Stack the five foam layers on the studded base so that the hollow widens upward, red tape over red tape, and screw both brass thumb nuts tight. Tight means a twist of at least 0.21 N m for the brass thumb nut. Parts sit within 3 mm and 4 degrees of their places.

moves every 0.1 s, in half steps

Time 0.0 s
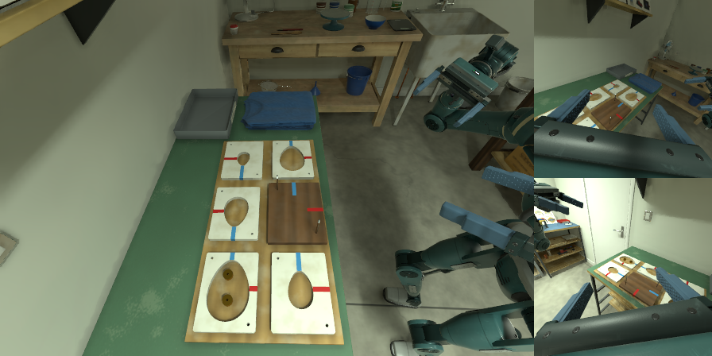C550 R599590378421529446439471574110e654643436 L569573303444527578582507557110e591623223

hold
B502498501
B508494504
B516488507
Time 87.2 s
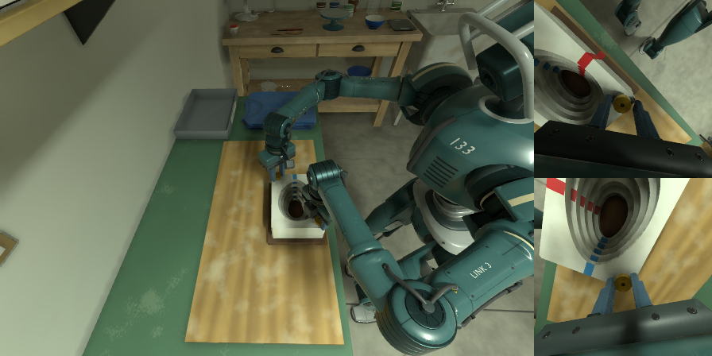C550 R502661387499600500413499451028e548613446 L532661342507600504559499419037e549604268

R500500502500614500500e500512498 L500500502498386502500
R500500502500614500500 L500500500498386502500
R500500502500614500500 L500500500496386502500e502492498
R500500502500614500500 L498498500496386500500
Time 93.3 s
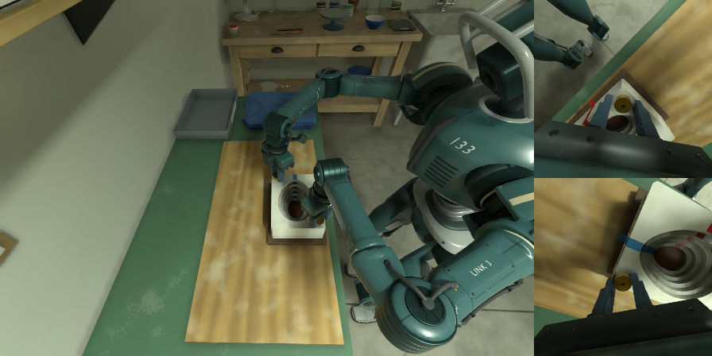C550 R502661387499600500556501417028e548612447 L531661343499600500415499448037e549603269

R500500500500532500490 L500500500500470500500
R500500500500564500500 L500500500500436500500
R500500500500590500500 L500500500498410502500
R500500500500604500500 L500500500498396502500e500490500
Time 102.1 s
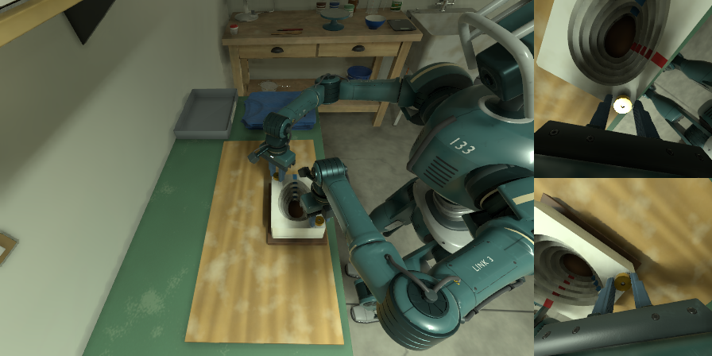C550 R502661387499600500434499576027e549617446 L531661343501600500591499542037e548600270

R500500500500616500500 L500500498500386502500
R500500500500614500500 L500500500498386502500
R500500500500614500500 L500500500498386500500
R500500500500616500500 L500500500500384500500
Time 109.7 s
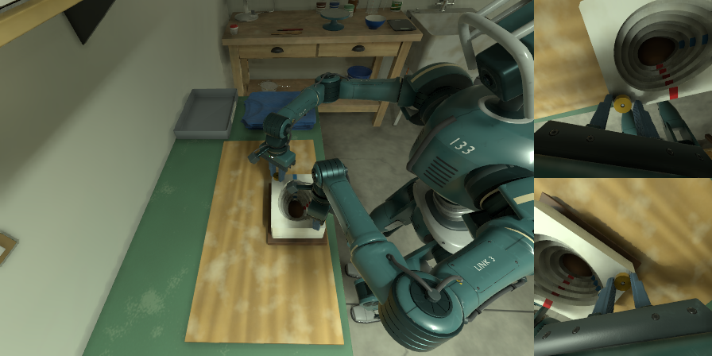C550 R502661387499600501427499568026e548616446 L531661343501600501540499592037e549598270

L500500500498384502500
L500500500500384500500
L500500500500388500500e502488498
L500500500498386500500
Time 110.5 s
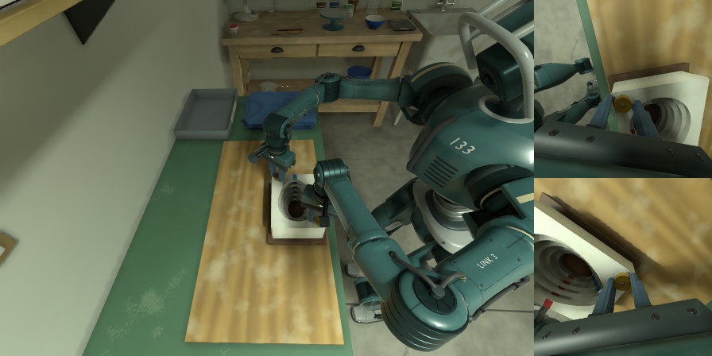C550 R502661387499600501427499568026e548616446 L531661343499600501407499536037e549596270

L500500498500468500500
hold
L500500500
hold
hold
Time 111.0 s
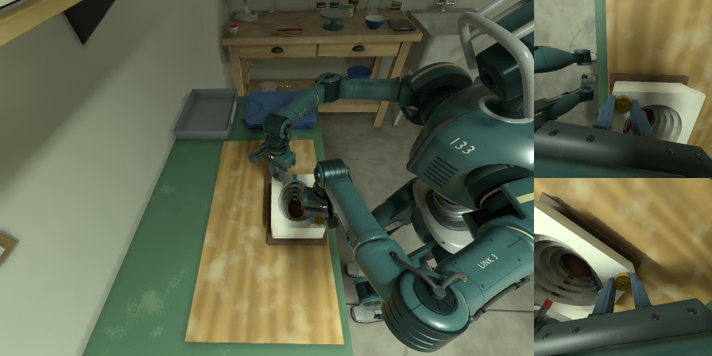C550 R502661387499600501427499568026e548616446 L531661342499600501403499522027e549596270

L500500500500530500494
L500500500500562500500
L500500500500588500500
L500500500500602500500e500502500
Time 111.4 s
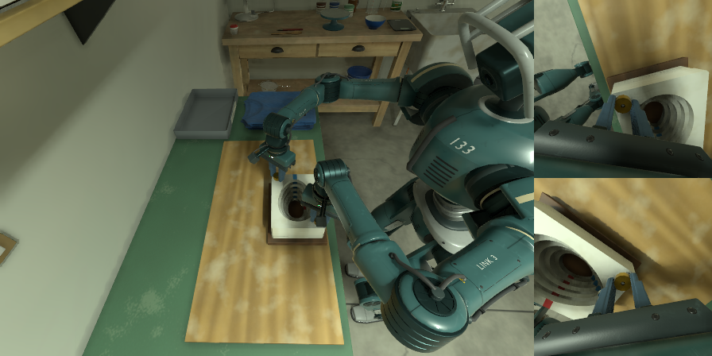C550 R502661387499600501427499568026e548616446 L531661342499600501418499558027e549597269

L500500500500610500500
L500500500500612500500
L500500500500612500500
L500500500500610500500e500498500
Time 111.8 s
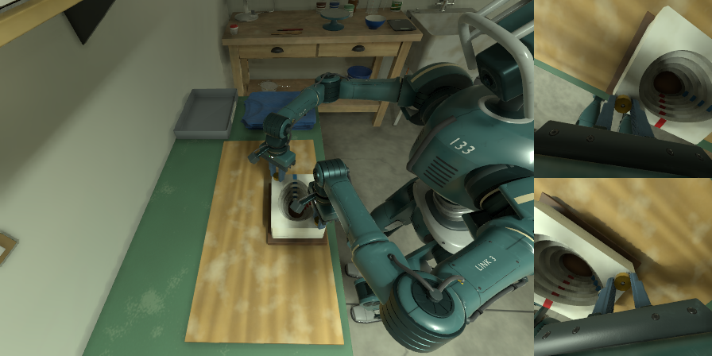C550 R502661387499600501427499568026e548616446 L531661342499600501486499599027e549598269

L500500500500610502500
L500500500500610502500
L500500500500612500500
L500500500500612500500
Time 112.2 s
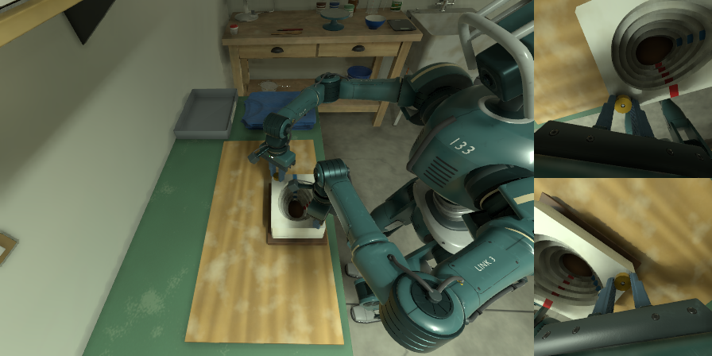C550 R502661387499600501427499568026e548616446 L531662343499600501562500578027e549599269

L500500500500612500500
L500500500500606500500e500498500
L500500500500586500500
R500500500500502500500 L500500500500564500500
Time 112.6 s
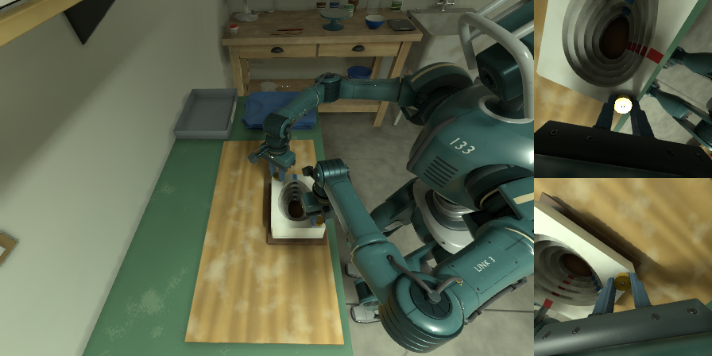C550 R502661387499600501427499568026e548616446 L531662343499600500599501515026e549599269

R500500500500516500500 L500500500500548500500
R500500500500534500500 L500500500500544500500
R500500500500548500500 L500500500500550500500
R500500500500556500500 L500500500500556500500
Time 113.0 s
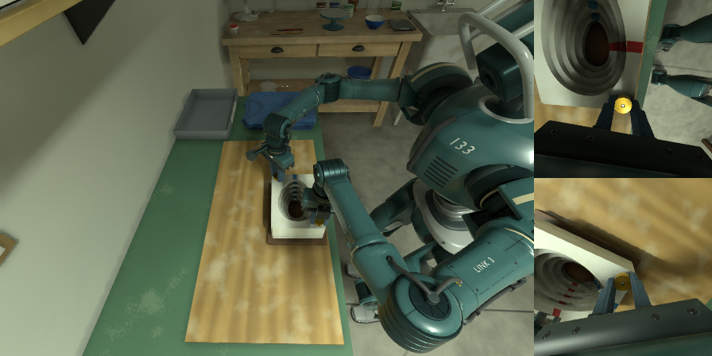C550 R502661387499600501443499582026e548616446 L531662343499600500598501479027e549600269

R500500500500560500500 L500500500500560500500
R500500500500560500500 L500500500500560500500
R500500500500562500500 L500500500500562500500
R500500500500562500500 L500500500500562500500
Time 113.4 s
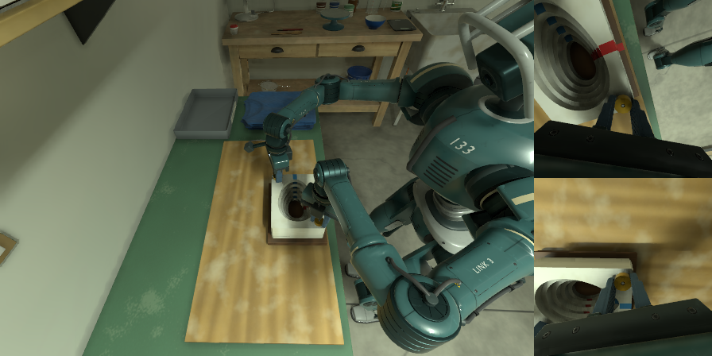C550 R502661387499600501484499599026e548617446 L531662342499600500579501439026e549601269

R500500500500562500500 L500500500500562500500e500494502
R500500500500560500500 L500500500500562500500
R500500500500562500500 L500500500500564500500
R500500500500562500500 L500500500500562500500
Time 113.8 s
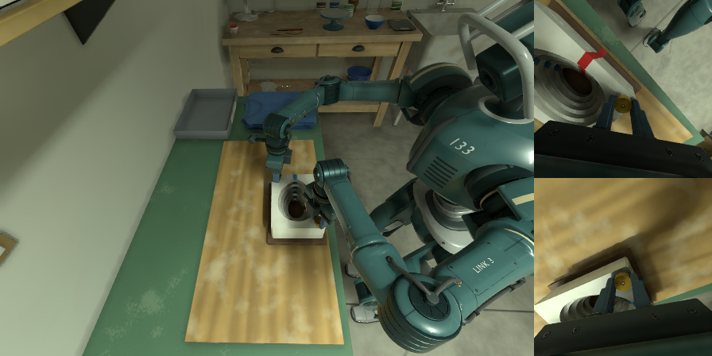C550 R502661387499600500529500596026e549618446 L531662342499600500545501411027e549600269

R500500500500562500500 L500500500500564500500
R498500500500562500500 L500500500500564500500
R498500500500562500500 L500500500500564500500
R500500500500562500500 L500500500500562500491
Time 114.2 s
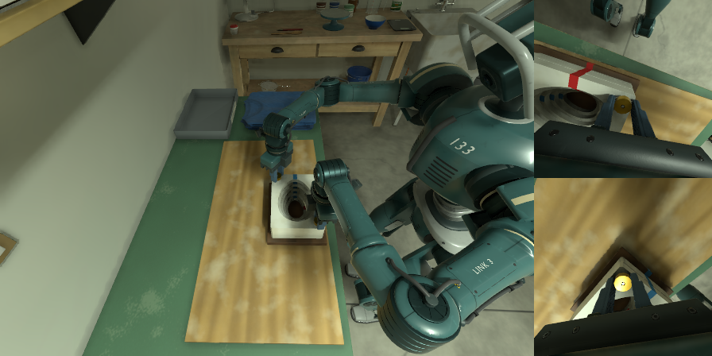C550 R502661387499600501567500574027e549619445 L531662342499600500501500400029e549601269

R500500500500550500500 L500500502500548500500
R500500500500536500500 L500500502500534500500
R500500500500520500500 L500500502500518500504
hold
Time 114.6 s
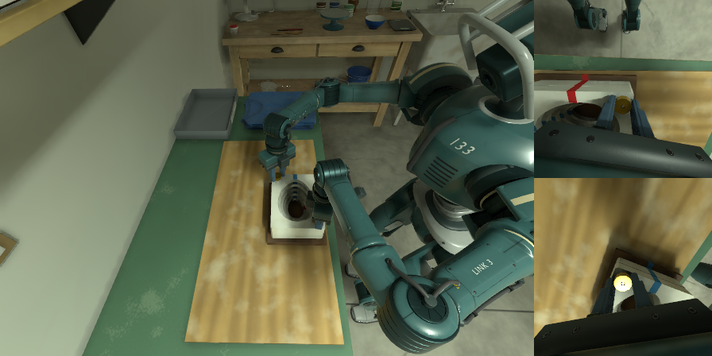C550 R502661387499600501584500554028e549619445 L531662342499600500475500403027e549601269

hold
R500500500500502500500
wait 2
L500500502500512500500
L500500502500524500500
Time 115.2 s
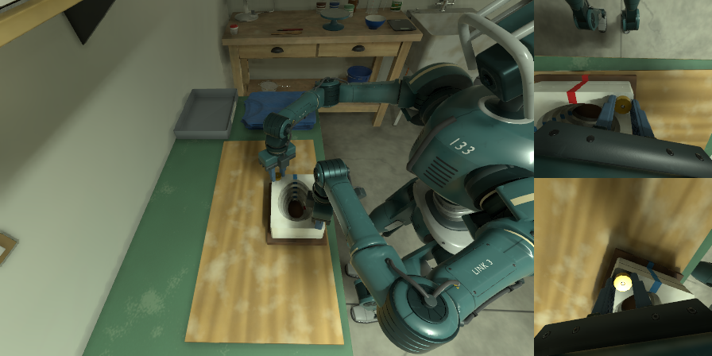C550 R502661387499600501585500553028e549619445 L531662342499600500472500404027e549601269

L500500502502528500500e500496502
L500500502502526500500
hold
L502500502500506500500
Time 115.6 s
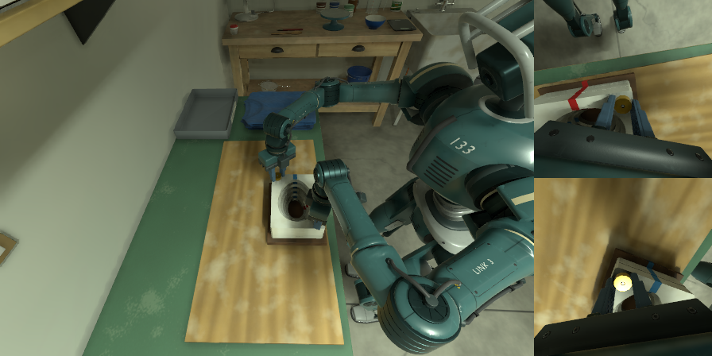C550 R502661387499600501585500553028e549619445 L531662342499600500458500409028e549601269

hold
hold
R498500500500500500522 L502500502500502500523
hold
R500500500
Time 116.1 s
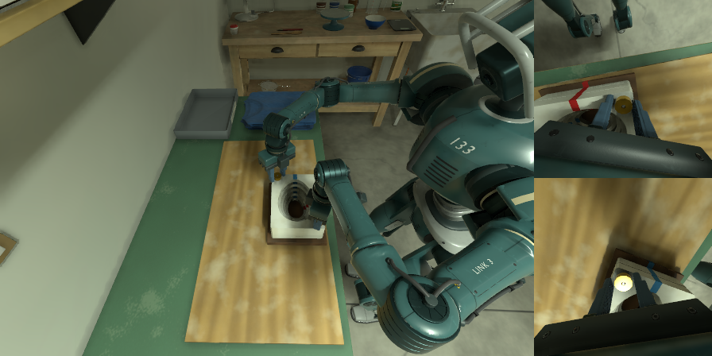C550 R502661387499600501585500553039e549619445 L531662343499600500457500410038e549601269

hold
hold
hold
R500496500 L500498500
R500490500 L500492500
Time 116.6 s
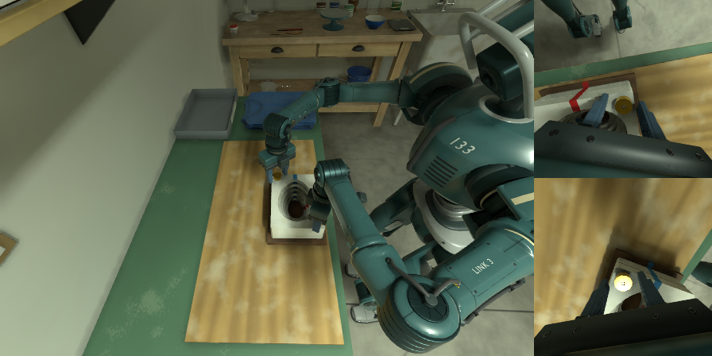C550 R502661387499600501585500553050e549619445 L531662343499600500457500410051e549601269

R500480502 L500480496
R502470508 L502468492
R507458520e503472520 L505458480
R512450537e510460538 L511452464
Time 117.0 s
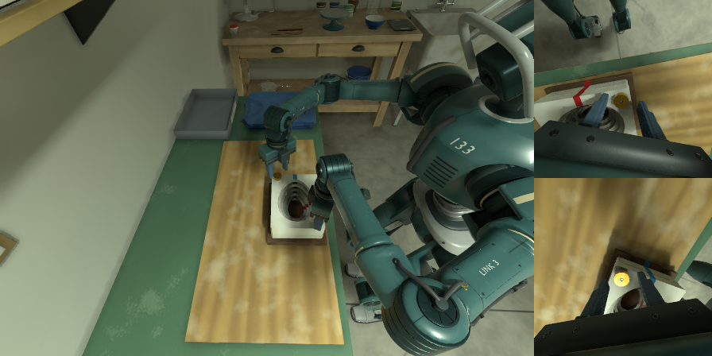C550 R503655389499600501585500553050e549615447 L532655340499600500457500410051e550598267

R518448553e516450549 L516446449
R523448565 L521446435
R523452567 L521452433
R521460563 L521460437
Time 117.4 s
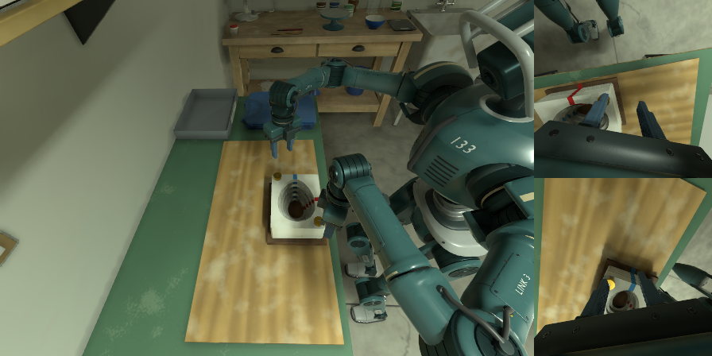C550 R507644402499600500585501553050e554608459 L536644328498600501457500410051e559594255

R516468549 L514470451
R511478530 L509480468
R505488516e511468516 L505490484e510498492
L502496494e506496496
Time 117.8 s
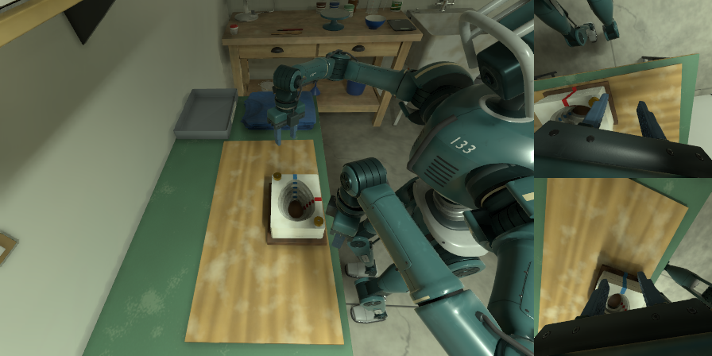C550 R510639409499600500585501553050e558604465 L538639320499600501457500410051e564593249

hold
hold
hold
hold
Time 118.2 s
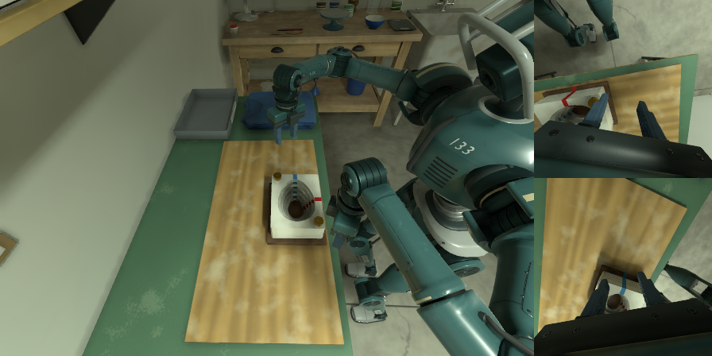C550 R510639409499600500585501553050e558603465 L538639320499600500457500410051e565593249

hold
hold
hold
hold
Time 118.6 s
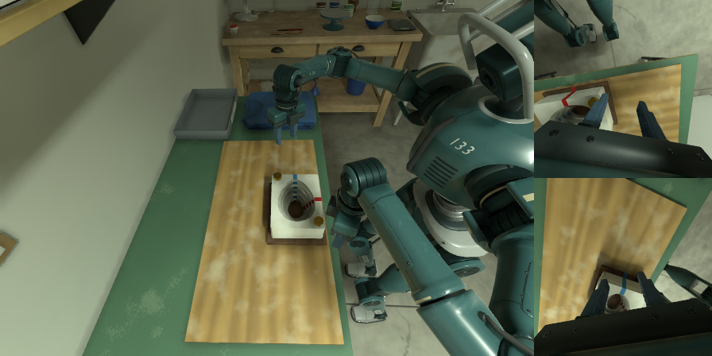C550 R510639409499600500585501553050e558603465 L538639320499600500457500410051e565593249

hold
hold
hold
hold
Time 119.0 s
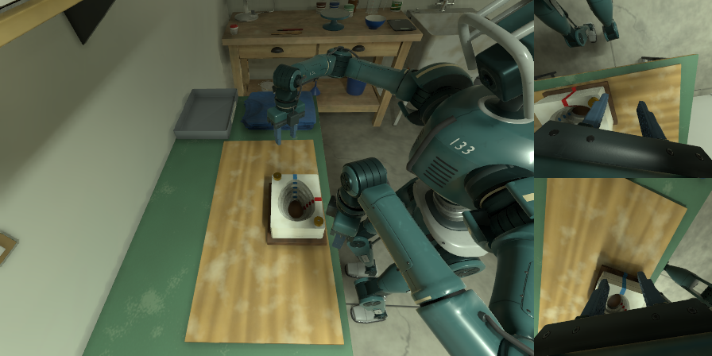C550 R510639409499600500585501553050e558603465 L538639320499600500457500410051e565593249

done
